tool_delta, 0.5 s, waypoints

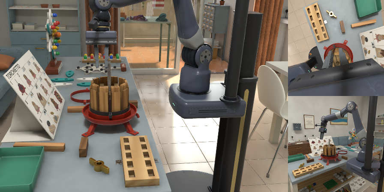R -149 296 1124, 3 97 -24, -99 0 -12, 21. Base. Camera 587, 1 35 94, 100 -2 0

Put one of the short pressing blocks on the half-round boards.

R549551684499495502500 B500500500
